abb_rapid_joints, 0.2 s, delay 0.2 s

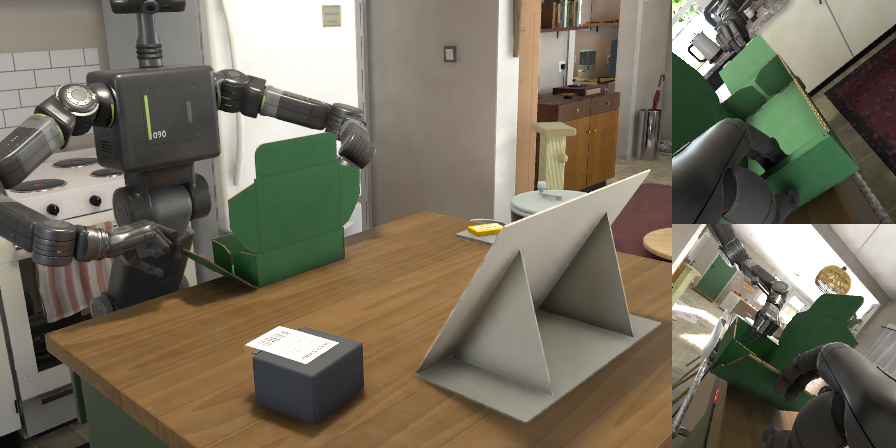R joints 41 59 -50 76 147 -70 -95, 450 -263 77, 9 62 -78, 11 77 63, 31, tips 15 23 124, 23 70 125, 7 69 125, -10 40 66, -21 39 60. L joints 65 45 -75 89 110 -59 -61, 457 125 44, 1 -14 -99, 0 99 -14, 3, tips 15 -37 122, 22 -55 124, 7 -56 123, -10 -44 56, -22 -42 51. Torso joints 380. Base. Camera 1648 -891 521, -71 64 -28, 68 73 -4
T_ROB_R: MoveAbsJ [41.3,59.5,-50.0,75.8,147.4,-70.3,-95.2], vmax, fine, tool0;
T_ROB_R: g_MoveTo 31.4;
T_ROB_R: Set_thumb [15.0,23.1,124.4];
T_ROB_R: Set_index [23.5,70.0,125.1];
T_ROB_R: Set_middle [6.5,69.0,124.8];
T_ROB_R: Set_ring [-9.7,40.1,65.7];
T_ROB_R: Set_little [-21.1,39.0,59.8];
T_ROB_L: MoveAbsJ [64.6,45.5,-74.5,89.0,110.3,-58.8,-60.8], vmax, fine, tool0;
T_ROB_L: g_MoveTo 3.4;
T_ROB_L: Set_thumb [15.4,-37.1,122.2];
T_ROB_L: Set_index [22.4,-55.5,123.6];
T_ROB_L: Set_middle [6.6,-55.5,123.4];
T_ROB_L: Set_ring [-9.9,-44.1,56.2];
T_ROB_L: Set_little [-22.2,-42.0,50.7];
Set_torso [380.4];
Set_base [0.0,0.0,0.0];

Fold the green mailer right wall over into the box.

T_ROB_R: MoveAbsJ [47.1,54.5,-51.2,75.0,144.2,-75.1,-90.9], vmax, fine, tool0;
T_ROB_R: g_MoveTo 41.1;
T_ROB_R: Set_thumb [15.0,19.8,124.4];
T_ROB_R: Set_index [23.5,74.5,125.1];
T_ROB_R: Set_middle [6.4,77.3,125.7];
T_ROB_R: Set_ring [-9.7,39.7,65.1];
T_ROB_R: Set_little [-20.8,38.7,59.8];
T_ROB_L: MoveAbsJ [64.0,45.1,-74.9,88.5,110.3,-58.6,-61.0], vmax, fine, tool0;
T_ROB_L: g_MoveTo 0.0;
T_ROB_L: Set_thumb [19.5,-66.2,107.7];
T_ROB_L: Set_index [20.8,-42.8,118.1];
T_ROB_L: Set_middle [5.3,-42.9,116.4];
T_ROB_L: Set_ring [-9.9,-43.7,55.7];
T_ROB_L: Set_little [-21.7,-41.6,51.4];
